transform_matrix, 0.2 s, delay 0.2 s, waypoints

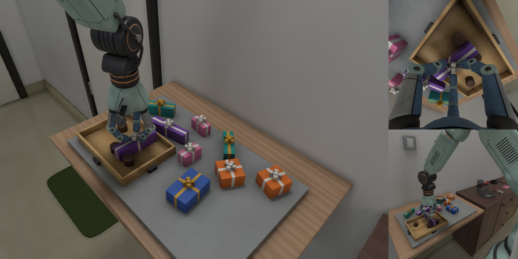R 415 213 69, 2 0 -100, -41 91 -1, 29, tips 0 -23 146, 19 11 146, -19 11 146. Base. Camera 222 -293 528, 46 61 -64, 81 -58 2
matrix: -0.912 -0.410 0.016 0.415 -0.410 0.912 0.000 0.213 -0.014 -0.006 -1.000 0.069; gripper: 0.029; thumb: 0.000 -0.023 0.146; index: 0.019 0.011 0.146; middle: -0.019 0.011 0.146
base: 0.000 0.000 0.000

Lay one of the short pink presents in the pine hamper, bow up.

matrix: -0.912 -0.409 0.016 0.415 -0.410 0.912 0.000 0.213 -0.015 -0.006 -1.000 0.070; gripper: 0.039; thumb: 0.000 -0.026 0.146; index: 0.023 0.013 0.146; middle: -0.023 0.014 0.146
base: -0.001 0.000 0.000
